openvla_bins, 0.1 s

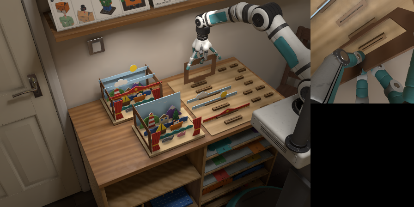R 258 -241 1828, 3 75 66, -45 -58 68, 1, tips 0 -7 146, 105 -34 135, 5 7 147, -5 7 147, -106 -34 135. Base. Camera 1213, -3 -75 -66

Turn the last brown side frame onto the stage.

126 131 114 128 114 117 0 128 128 128 127 128 129 128 128 128 128 128 128 129 128 128 128 128 128
